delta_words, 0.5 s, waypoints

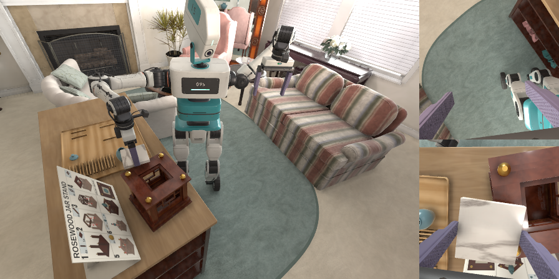R -303 659 609, 0 100 1, 44 1 -90, 110. L 316 450 857, 0 100 0, -100 0 -9, 128. Base. Camera 1716, 4 67 74, 100 -6 0

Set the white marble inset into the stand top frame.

R right 87 down 5 near 64 tipnear 1 ccw 14 close 10 L right 0 tipaway 0 B500500500
